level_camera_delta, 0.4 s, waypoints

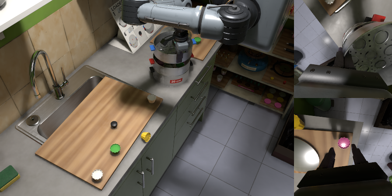R 393 1055 1518, 0 100 0, 96 0 -27, 53. L 145 951 1114, 0 100 -1, -24 1 97, 6. Base. Camera 1138, -1 74 67, 100 1 0

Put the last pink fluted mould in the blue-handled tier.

R505515507500500500500 L499505500502500500494 B500500500
